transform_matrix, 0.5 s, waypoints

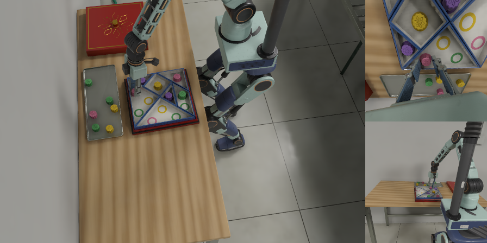R 503 181 53, 13 5 -99, -30 95 1, 37. Base. Camera 420 1099 1378, -6 -48 -88, -99 15 -1
matrix: -0.944 -0.303 0.133 0.503 -0.299 0.953 0.048 0.181 -0.141 0.006 -0.990 0.053; gripper: 0.037
base: 0.000 0.000 0.000

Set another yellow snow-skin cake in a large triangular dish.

matrix: -0.963 -0.236 0.127 0.512 -0.234 0.972 0.036 0.186 -0.132 0.005 -0.991 0.074
